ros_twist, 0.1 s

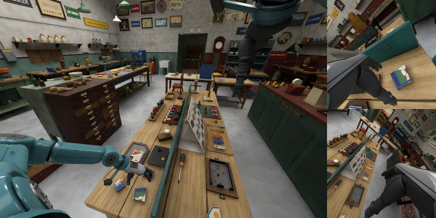R 484 46 589, 0 0 -100, 100 0 0, 96, tips 15 -12 123, 21 106 124, 4 106 125. L 332 343 62, 0 0 -100, -70 72 0, 91, tips 15 6 124, 21 -100 126, 4 -100 125. Base. Camera 108 50 663, 74 48 -47, 55 -84 0

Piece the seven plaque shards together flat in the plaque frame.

right_twist: {linear: {x: 0.000, y: 0.000, z: 0.000}, angular: {x: 0.00, y: 0.00, z: 0.00}}
right_gripper: {position: 0.096}
right_thumb: {thumb_x: 0.000, thumb_y: 0.000, thumb_z: 0.000}
right_index: {index_x: 0.000, index_y: 0.000, index_z: 0.000}
right_middle: {middle_x: 0.000, middle_y: 0.000, middle_z: 0.000}
left_twist: {linear: {x: -0.005, y: -0.009, z: -0.009}, angular: {x: -0.03, y: -0.01, z: -0.11}}
left_gripper: {position: 0.091}
left_thumb: {thumb_x: 0.000, thumb_y: 0.000, thumb_z: 0.000}
left_index: {index_x: 0.000, index_y: 0.000, index_z: 0.000}
left_middle: {middle_x: 0.000, middle_y: 0.000, middle_z: 0.000}
cmd_vel: {linear: {x: 0.000, y: 0.000}, angular: {z: 0.00}}
